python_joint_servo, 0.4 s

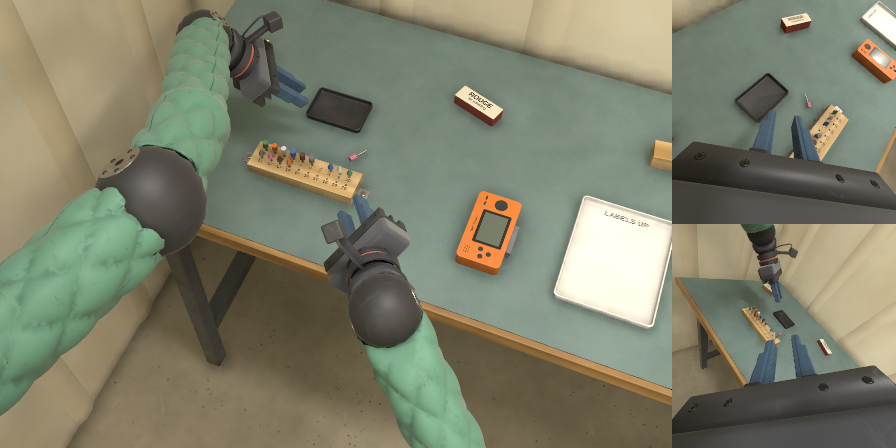R joints 32 31 -34 119 -151 56 -25, 815 -70 242, 78 51 -36, 61 -47 64, 22. L joints 95 -21 128 58 -69 -69 74, 1082 141 118, 34 -58 -74, -85 -53 2, 23. Torso joints 737. Camera 231 -315 1206, 49 23 -84, 39 -92 -3
right.servo_j([0.558, 0.533, -0.588, 2.081, -2.632, 0.973, -0.434])
right.gripper.move(0.022)
left.servo_j([1.664, -0.371, 2.228, 1.009, -1.208, -1.209, 1.295])
left.gripper.move(0.023)
torso.move(0.737)

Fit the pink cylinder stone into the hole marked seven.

right.servo_j([0.639, 0.481, -0.673, 2.004, -2.666, 1.009, -0.507])
left.servo_j([1.679, -0.405, 2.369, 0.931, -1.436, -1.032, 1.417])
